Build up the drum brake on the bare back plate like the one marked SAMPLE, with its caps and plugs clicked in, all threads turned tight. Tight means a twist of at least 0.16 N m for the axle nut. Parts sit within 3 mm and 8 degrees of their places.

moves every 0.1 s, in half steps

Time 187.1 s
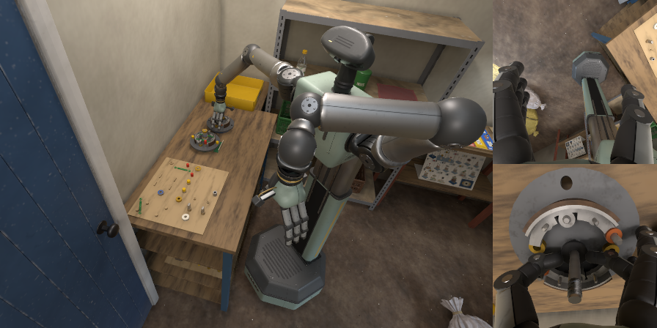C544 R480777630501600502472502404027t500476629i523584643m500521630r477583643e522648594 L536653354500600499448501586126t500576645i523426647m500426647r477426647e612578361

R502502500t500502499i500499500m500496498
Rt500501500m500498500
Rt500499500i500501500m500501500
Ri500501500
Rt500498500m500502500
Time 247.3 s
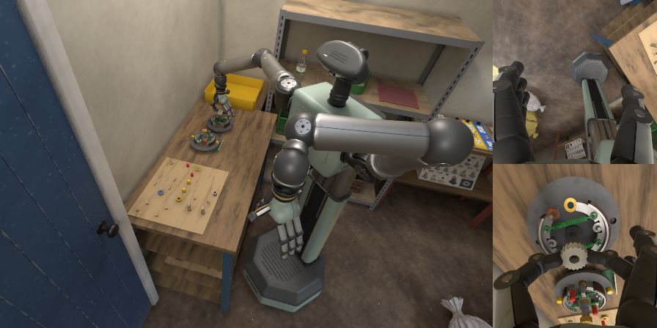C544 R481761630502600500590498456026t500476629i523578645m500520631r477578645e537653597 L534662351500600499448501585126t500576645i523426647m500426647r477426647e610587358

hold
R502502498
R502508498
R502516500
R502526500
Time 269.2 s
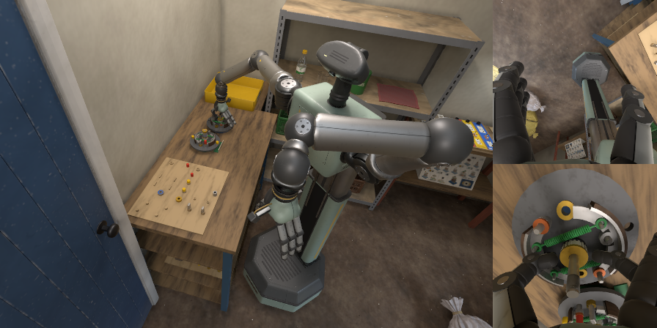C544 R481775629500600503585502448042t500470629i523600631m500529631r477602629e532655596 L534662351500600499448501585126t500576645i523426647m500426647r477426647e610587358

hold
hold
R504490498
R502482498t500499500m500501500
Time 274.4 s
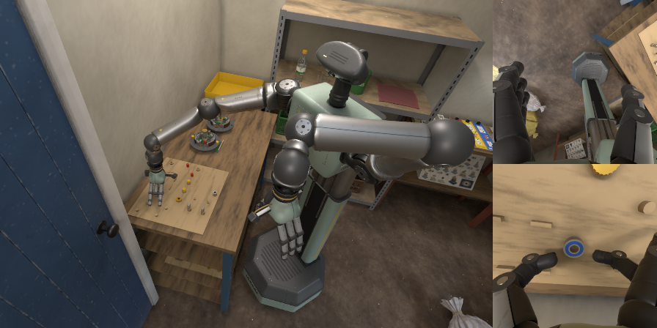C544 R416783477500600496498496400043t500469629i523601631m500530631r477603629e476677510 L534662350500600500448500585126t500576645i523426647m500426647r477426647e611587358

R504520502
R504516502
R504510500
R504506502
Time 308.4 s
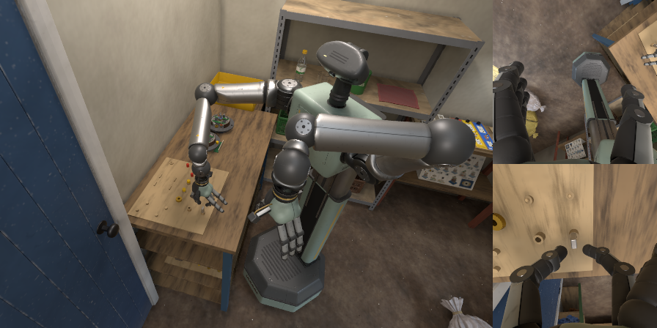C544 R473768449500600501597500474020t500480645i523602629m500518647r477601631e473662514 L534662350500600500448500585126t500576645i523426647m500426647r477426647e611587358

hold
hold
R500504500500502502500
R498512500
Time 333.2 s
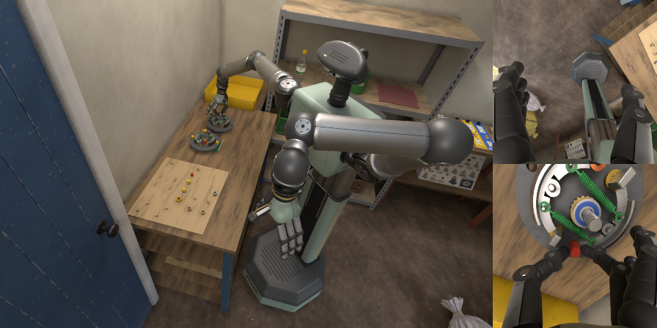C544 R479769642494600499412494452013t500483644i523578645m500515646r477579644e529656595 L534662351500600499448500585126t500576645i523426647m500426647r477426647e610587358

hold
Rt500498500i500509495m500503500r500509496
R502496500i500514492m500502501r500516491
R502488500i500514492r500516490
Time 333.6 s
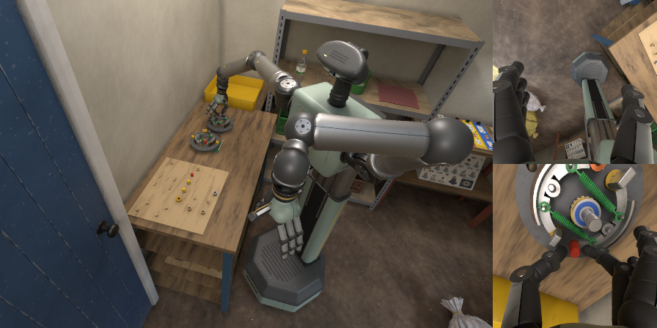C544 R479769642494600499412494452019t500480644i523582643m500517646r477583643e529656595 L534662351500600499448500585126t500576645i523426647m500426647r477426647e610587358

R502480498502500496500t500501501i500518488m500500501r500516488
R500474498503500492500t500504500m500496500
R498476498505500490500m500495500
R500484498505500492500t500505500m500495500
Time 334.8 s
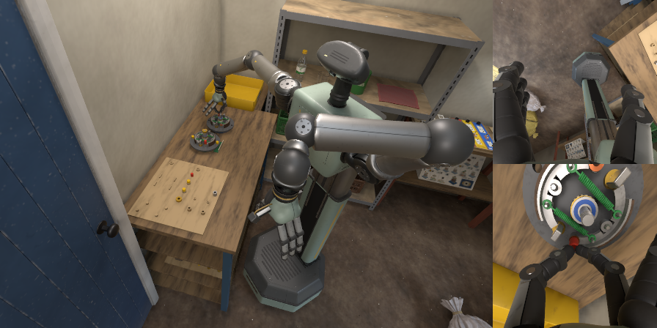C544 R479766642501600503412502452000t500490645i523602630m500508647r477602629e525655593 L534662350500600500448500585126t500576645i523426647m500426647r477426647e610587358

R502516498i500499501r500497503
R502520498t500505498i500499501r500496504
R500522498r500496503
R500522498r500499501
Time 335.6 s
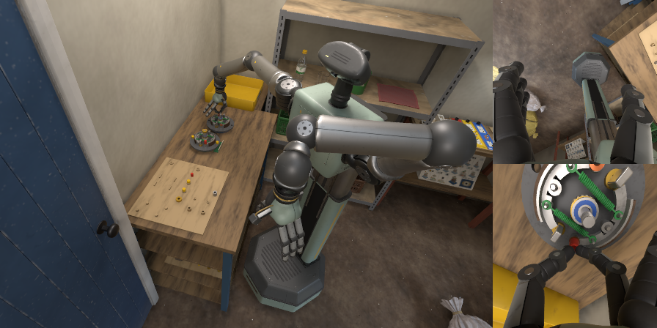C544 R479766642501600503412502452000t500491644i523599632m500508646r477598633e524656592 L535663350500600500448500585126t500576645i523426647m500426647r477426647e610587358

R502504498t500499501i500502498m500499500r500503497
R502496498t500494501i500504496m500506500r500504496
R502488498t500496501i500503498m500504501r500504497
R504484498t500492501m500508501
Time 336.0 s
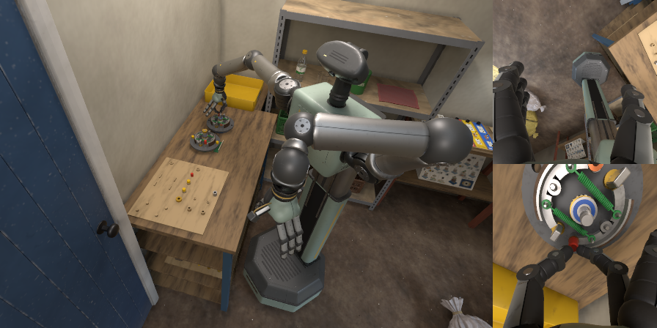C544 R478766642501600502412502452006t500487644i523599633m500511646r477598634e525655593 L534662351500600499448501585126t500576645i523426647m500426647r477426647e610587358

R504482498t500491501i500504496m500508501r500504496
R504486498t500493500i500503497r500503497
Rt500496500m500504500
R504496500r500502498
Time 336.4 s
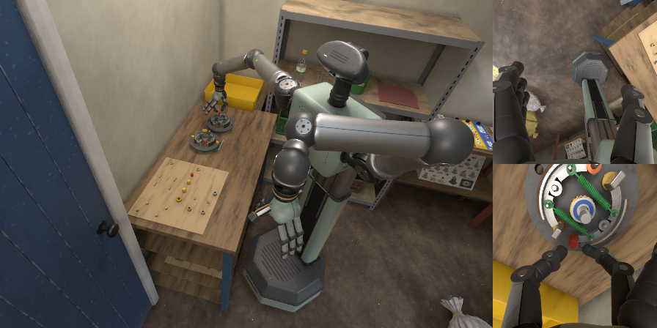C544 R479763642501600502412502452020t500480645i523602629m500518647r477601630e526654593 L534662350500600500448500585126t500576645i523426647m500426647r477426647e610587358

hold
hold
hold
R502490496t500499500m500501500
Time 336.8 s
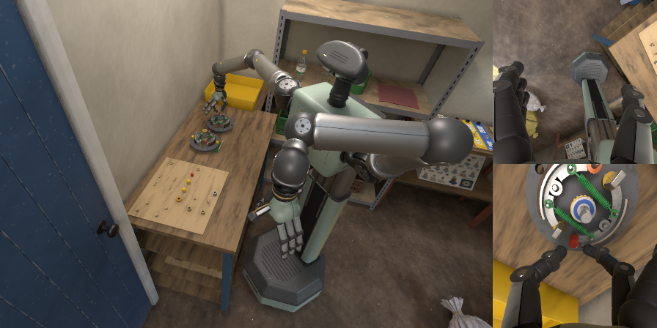C544 R479763642501600502412502452021t500480645i523602629m500519647r477602629e526654594 L534662351500600499448501585126t500576645i523426647m500426647r477426647e610587358

R501482492t500498500m500502500
R498466478
R495452460t500498500
R489446435
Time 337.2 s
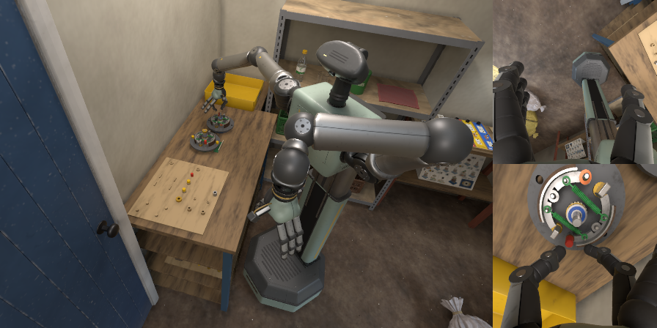C544 R478757637501600502412502452025t500478645i523602629m500520647r477602629e531650595 L534662351500600499448501585126t500576645i523426647m500426647r477426647e610587358

R484448411e539486511
R478462393498500502500
R476478385
R475490379
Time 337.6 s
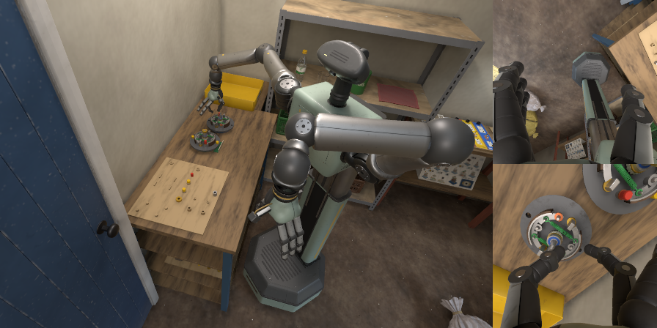C544 R473749615500600502412501452025t500477645i523602629m500521647r477602629e539647597 L534662351500600499448500585126t500576645i523426647m500426647r477426647e610587358

R475498375
R475500375498500502500
R477498377
R477496377498500502500
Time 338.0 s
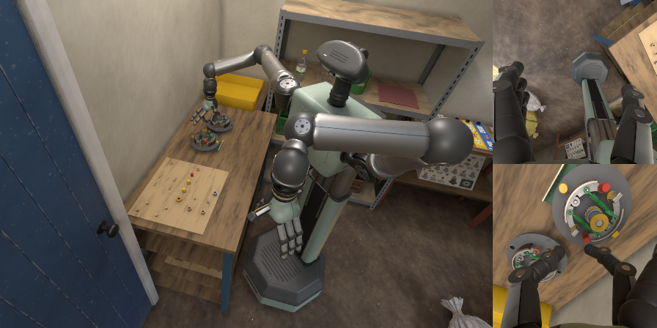C544 R467749588499600502412500452025t500477645i523602629m500521647r477602629e535649596 L534662351500600499448501585126t500576645i523426647m500426647r477426647e610587358

R477498377498500502500e457520489
R477500377498500502500
R475502375496500502500
R477512377
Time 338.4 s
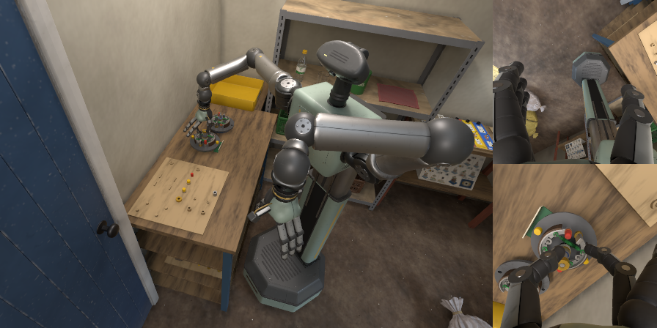C544 R461750560497600500412497452025t500477645i523602629m500521647r477602629e524652592 L534662351500600499448501585126t500576645i523426647m500426647r477426647e610587358

R477524377
R475540377500500502500
R477554379
R480564385498500502500
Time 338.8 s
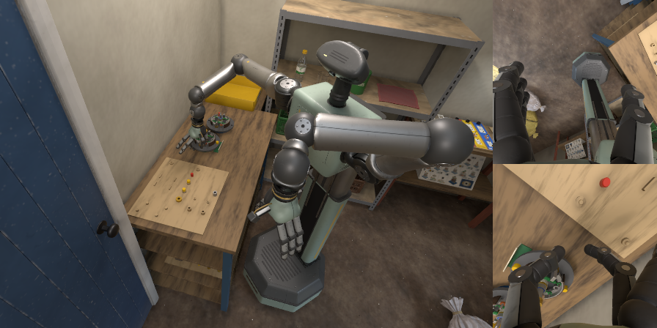C544 R455759533496600500412497452026t500477645i523602629m500521647r477602629e505658581 L534662351500600499448501585126t500576645i523426647m500426647r477426647e610587358

R480566393
R484558413
R489546433
R495528460
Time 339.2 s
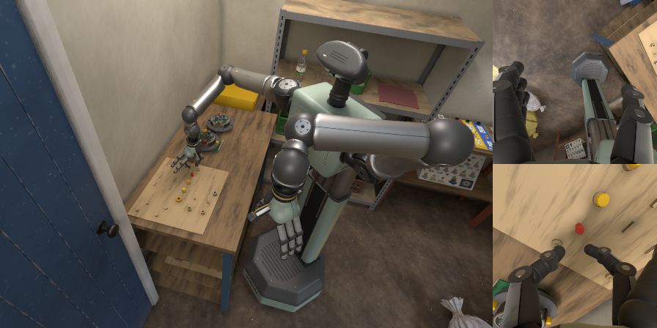C544 R451772513496600499412496452026t500477645i523602629m500521647r477602629e492665567 L534662350500600499448501585126t500576645i523426647m500426647r477426647e610587358

R497514480
R502504494
R504500498
R502498498
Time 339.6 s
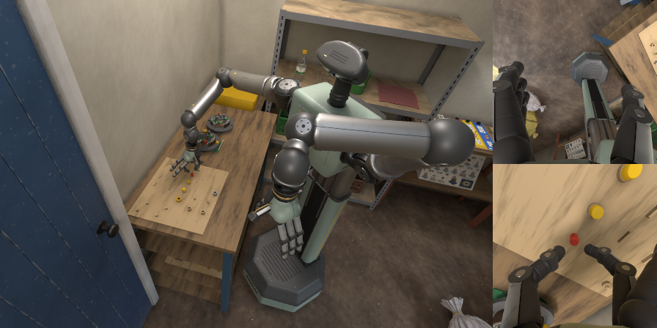C544 R451774510495600499412495452026t500477645i523602629m500521647r477602629e490666564 L534662351500600499448500585126t500576645i523426647m500426647r477426647e611587358

hold
R502498500
hold
hold
hold
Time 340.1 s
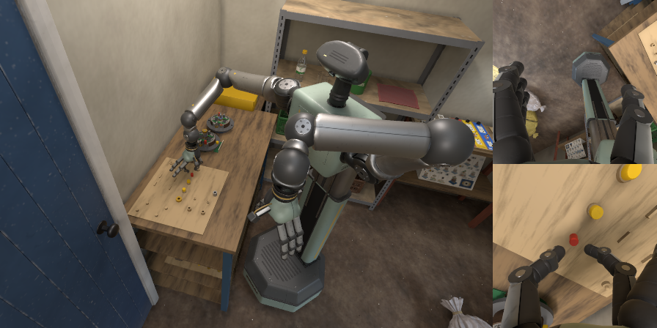C544 R450775510495600499412495452026t500477645i523602629m500521647r477602629e490666564 L534662351500600499448500585126t500576645i523426647m500426647r477426647e610587358

R502504500
R502512500
R502518498e493502490
R502520498
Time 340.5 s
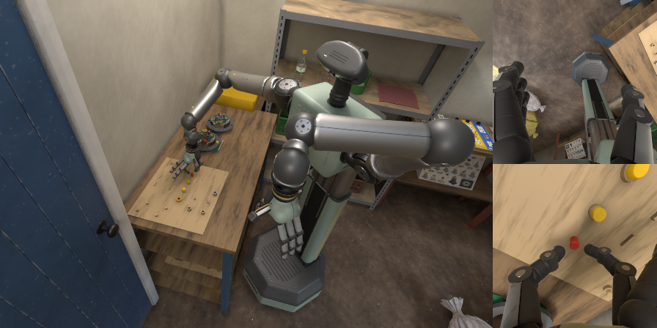C544 R450778510495600499412495452026t500477645i523602629m500521647r477602629e490667563 L534662351500600499448500585126t500576645i523426647m500426647r477426647e610587358

R502520500
R502518502
R502512500
R502506498
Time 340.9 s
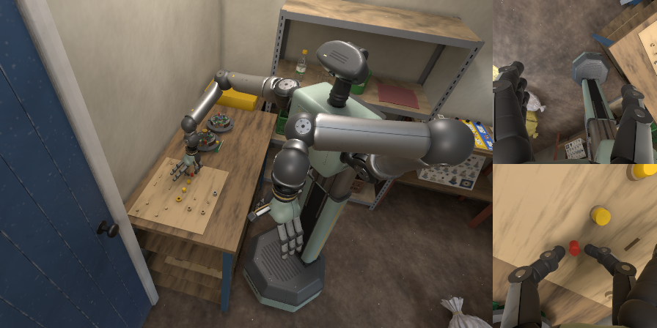C544 R450782510495600499412495452026t500477645i523602629m500521647r477602629e489668562 L534662351500600499448500585126t500576645i523426647m500426647r477426647e610587358

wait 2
Rt500502500m500497500
Rt500506500m500494500
hold
Rt500506500m500494500
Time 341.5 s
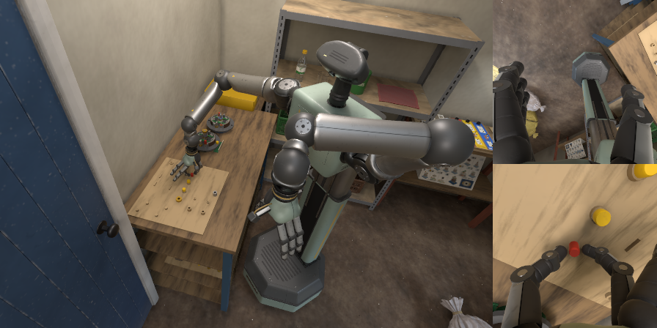C544 R450782510495600499412495452018t500481645i523602629m500516647r477602629e489669562 L534662351500600500448500585126t500576645i523426647m500426647r477426647e610587358

Rt500506500m500494500
Rt500506500m500494500
Rt500502499m500497498
Rt500505498i500498502m500491496r500498502
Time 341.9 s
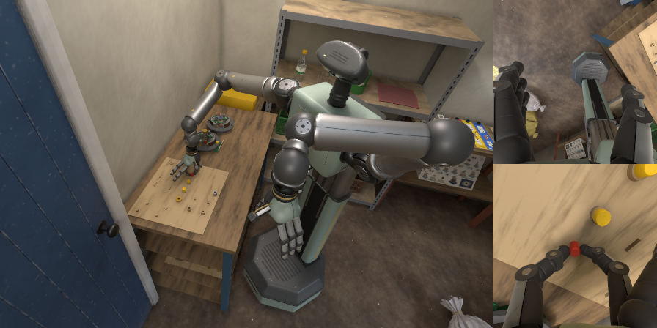C544 R450782510495600499412495452011t500485646i523602629m500514648r477602629e489669562 L534662351500600500448500585126t500576645i523426647m500426647r477426647e610587358

Rt500508496i500494505m500486493r500495504
Rt500509496m500485494r500494505
Rt500510496i500494505m500485494r500494505
Ri500494505r500494505
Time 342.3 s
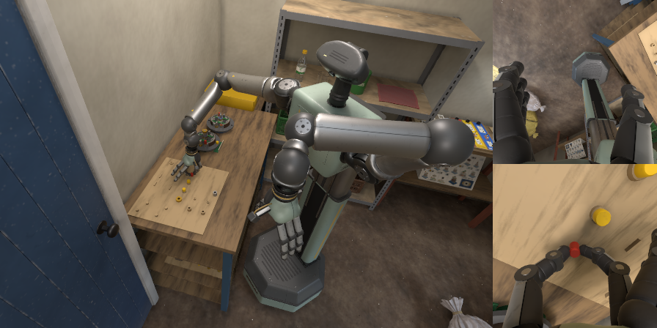C544 R450782510495600499412495452009t500485645i523597634m500512646r477597633e489669562 L534662351500600499448500585126t500576645i523426647m500426647r477426647e610587358

Ri500493505r500493505
Ri500493505r500493505
Ri500493504r500493504
Ri500493504r500493504
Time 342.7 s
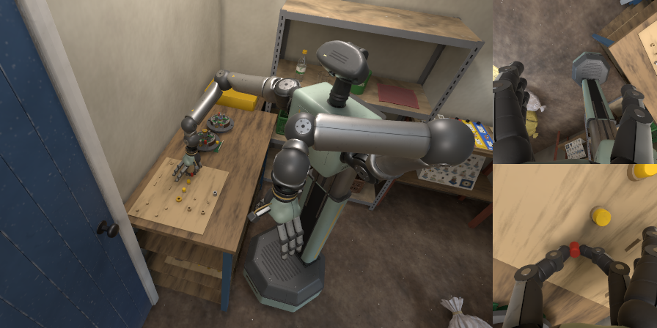C544 R450782510495600499412495452009t500485645i523590639m500512646r477591638e489669562 L534662351500600499448500585126t500576645i523426647m500426647r477426647e610587358

R502496500i500493504r500493504
R502494500i500493504r500493504
R502492500i500494503r500493504
R504490502
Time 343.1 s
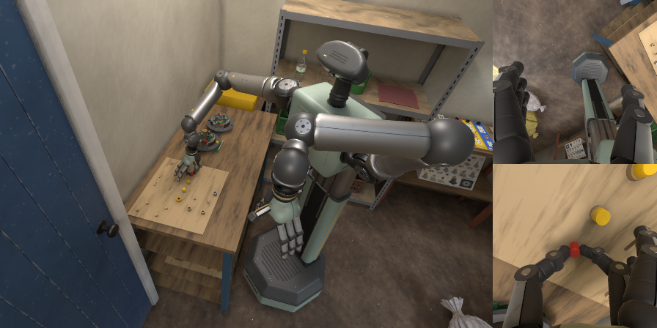C544 R450781510495600499412495452009t500485645i523582644m500512646r477582643e489668562 L534662351500600499448500585126t500576645i523426647m500426647r477426647e610587358

R504486506
R507480514i500497501r500498501
R512464533
R520446555
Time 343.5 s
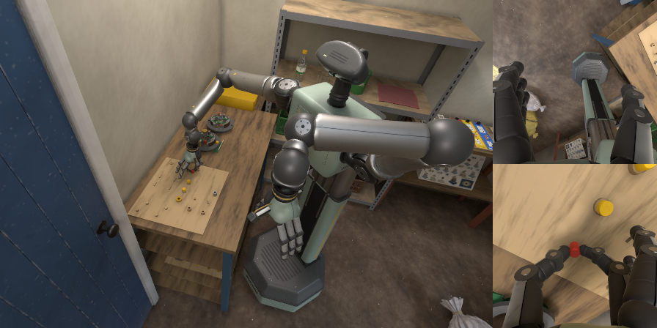C544 R451778513495600499412495452009t500485645i523578645m500512646r477579645e492666567 L534662350500600500448500585126t500576645i523426647m500426647r477426647e610587358

R528428578
R535418598
R538416610
R541424617
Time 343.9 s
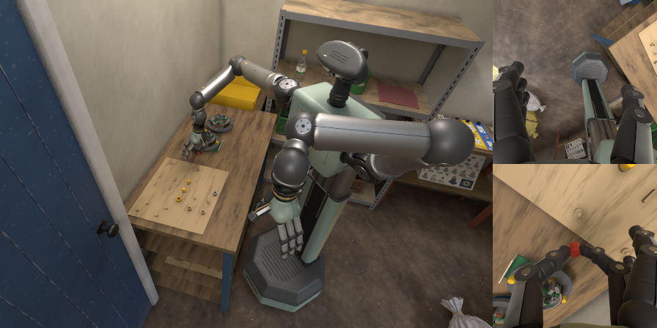C544 R457762531495600499412495452009t500485645i523577645m500512646r477578645e508657583 L534662351500600500448500585126t500576645i523426647m500426647r477426647e611587358

R539438620
R539458618e587482544
R538476616502500498500
R538490616
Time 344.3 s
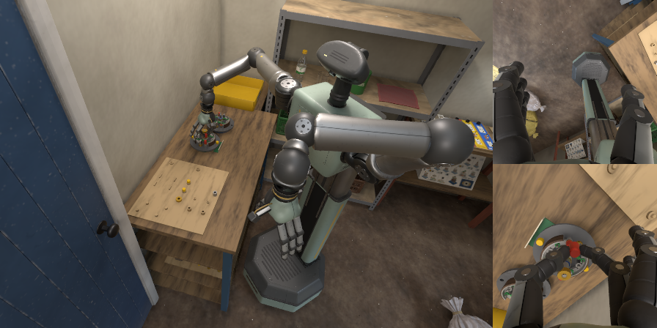C544 R466750561496600499412496452009t500485645i523577645m500512646r477578645e529651595 L534662351500600500448500585126t500576645i523426647m500426647r477426647e610587358

R541498619
R541500619500500498500
R541506619e551490510
R538518616502500500500e539496507
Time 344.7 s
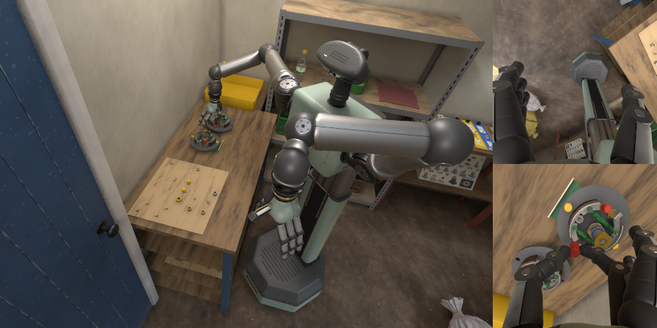C544 R474750588497600499412497452009t500485645i523577645m500512646r477578645e543647598 L534662351500600500448500585126t500576645i523426647m500426647r477426647e610587358

R536534612e524496504
R533546602e506502502
R530548586
R523542563
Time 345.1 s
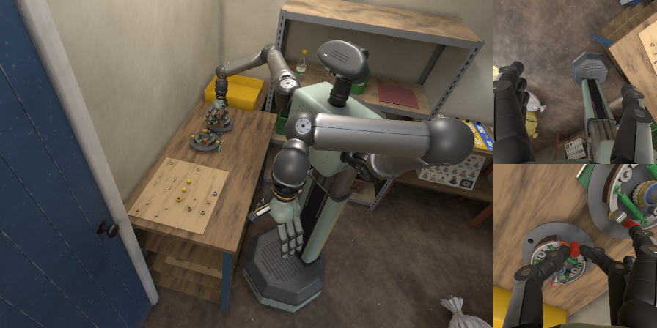C544 R481759611497600500412498452009t500485645i523577645m500512646r477578645e546648599 L534662351500600499448501585126t500576645i523426647m500426647r477426647e610587358

R517528539
R509514519
R504504506500500500500
R502500502
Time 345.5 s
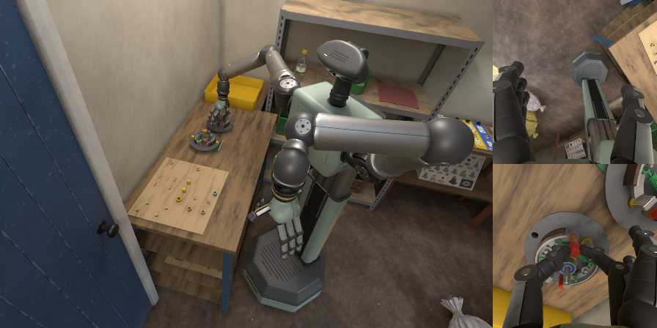C544 R483764617497600500412498452009t500485645i523577645m500512646r477578645e544649599 L534662351500600500448500585126t500576645i523426647m500426647r477426647e610587357

hold
hold
hold
R504502498
R504506498
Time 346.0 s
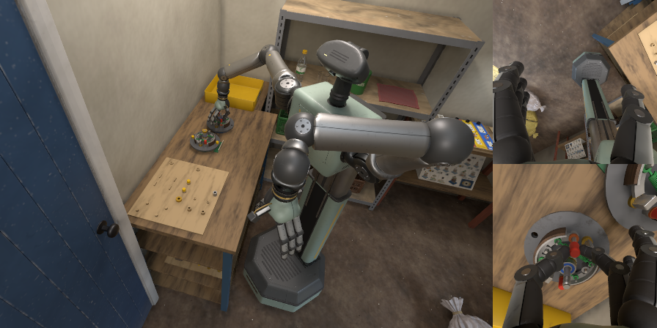C544 R483764617498600500412498452009t500485645i523577645m500512646r477578645e544649599 L534662351500600499448501585126t500576645i523426647m500426647r477426647e610587357

R502506498
R502504500
R502504500
R502504498
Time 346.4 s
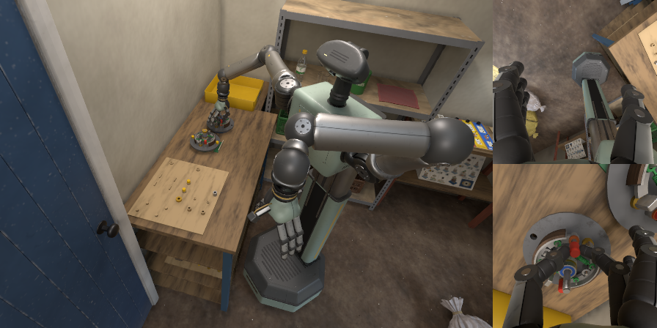C544 R483766617498600500412498452009t500485645i523577645m500512646r477578645e543649598 L534662351500600499448501585126t500576645i523426647m500426647r477426647e610587357

R502504498
R504502500
R504500500
hold
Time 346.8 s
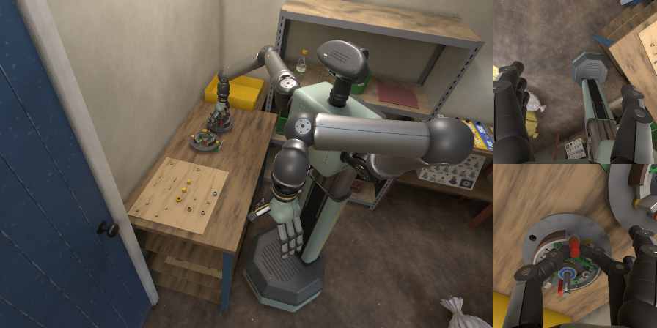C544 R484767617498600500412498452009t500485645i523577645m500512646r477578645e543650598 L534662351500600499448501585126t500576645i523426647m500426647r477426647e610587357

hold
R502502500t500517492i500504498m500475487r500503498
R502508500t500526486m500462476
R502510498t500529483i500502499m500458471r500502499
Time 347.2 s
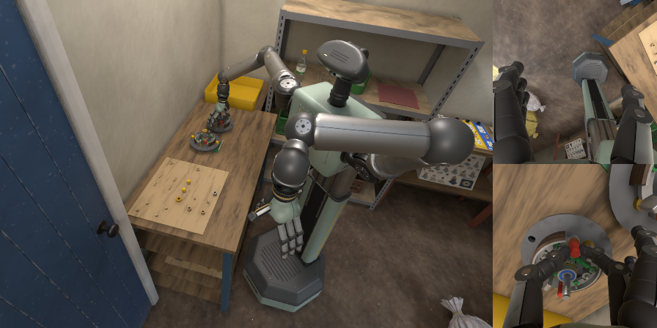C544 R483768617498600500412498452008t500486644i523580644m500512646r477580644e542650598 L534662351500600499448500585126t500576645i523426647m500426647r477426647e610587357

R502508498t500522488m500467480r500499500
R502502500t500507497i500499501m500488495r500499501
Rt500499500m500501500
Rt500498500
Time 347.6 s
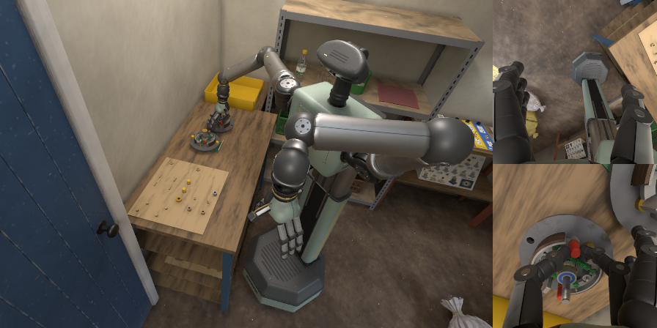C544 R483769617498600500412498452011t500485644i523580644m500514647r477580644e542651598 L534662351500600499448501585126t500576645i523426647m500426647r477426647e610587357

Ri500499500
Rt500499500m500500499
Rt500497500m500502499
Rt500496500m500504499
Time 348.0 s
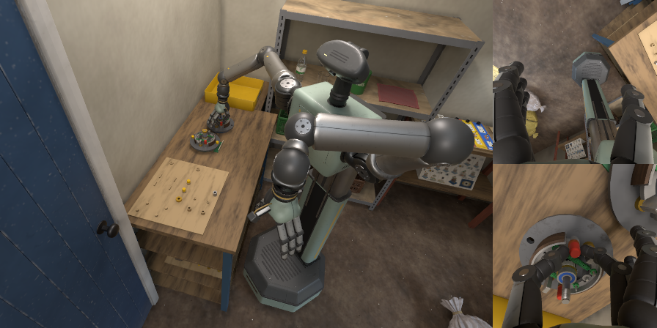C544 R483769617498600500412498452014t500483644i523579644m500515646r477580645e542651598 L534662351500600499448500585126t500576645i523426647m500426647r477426647e610587357

Rt500496500m500503500
Rt500498500i500509496r500508495
Ri500513493m500501501r500513492
R502490500i500514492r500517489
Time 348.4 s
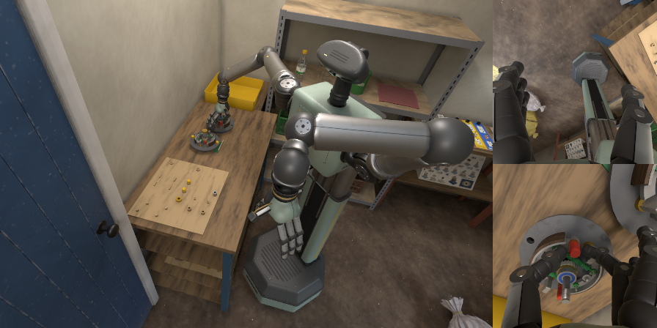C544 R483769617498600500412498452020t500480644i523587640m500518646r477588640e542651598 L534662351500600499448501585126t500576645i523426647m500426647r477426647e610587357

R502480500502500498500t500500501i500517488m500499501r500518488
R502474498504500496500t500504500i500513490m500496500
R502474498504500494500m500495500
R500484498t500505500m500494500
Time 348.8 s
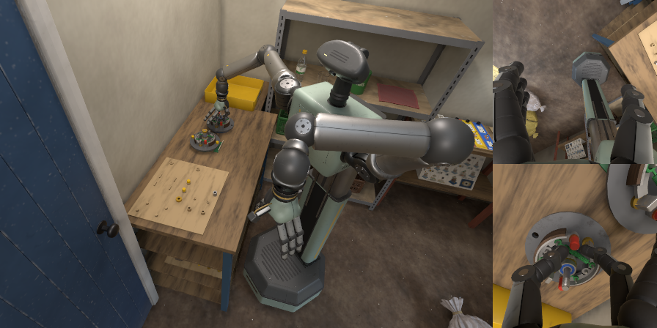C544 R483764617501600502412502452014t500483645i523601630m500515647r477602630e542649598 L534662351500600499448501585126t500576645i523426647m500426647r477426647e610587357

Rt500504500m500495500
R502502500t500504501m500495500
R504506500t500504500m500494499
R504508498t500505500m500494500
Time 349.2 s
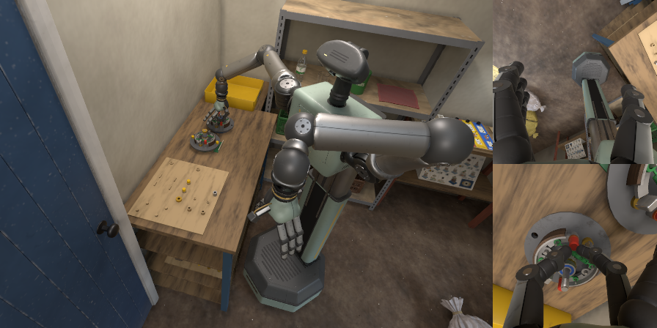C544 R483765617501600502412502452004t500487645i523602629m500509647r477602629e541649598 L534662351500600499448501585126t500576645i523426647m500426647r477426647e610587357

R502508498t500505500m500495500
R502508500t500505500
R504510500t500505500m500501500
R502514500t500505498i500500501m500491496r500499501
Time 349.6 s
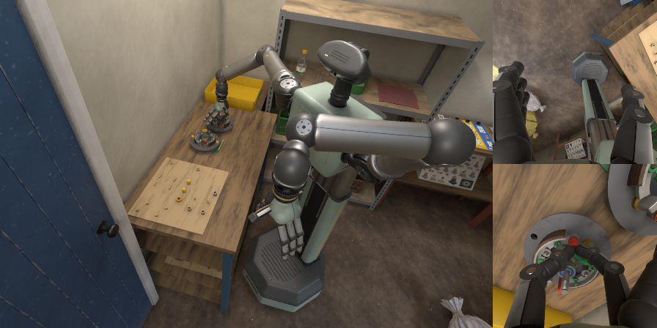C544 R483766616501600502412502452000t500492645i523602629m500507647r477602629e540649598 L535662350500600500448500585126t500576645i523426647m500426647r477426647e610587357

R502520500t500515492i500496503m500474485r500495504
R500524500t500524485i500494505m500460472r500494505
R502524500t500527482i500494505m500457467r500494505
R502524500i500494505r500494505
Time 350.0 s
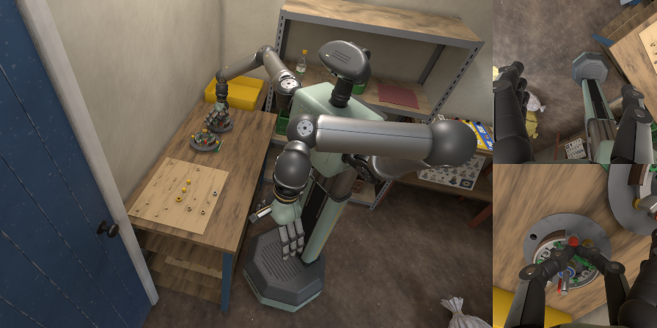C544 R483766616500600503412502452000t500492644i523597634m500507646r477597634e539650598 L535663350500600500448500585126t500576645i523426647m500426647r477426647e610587357

Ri500494505r500494505
Ri500493505r500493505
Rt500527483m500458468
R502516502t500521489i500499500m500467479r500499500
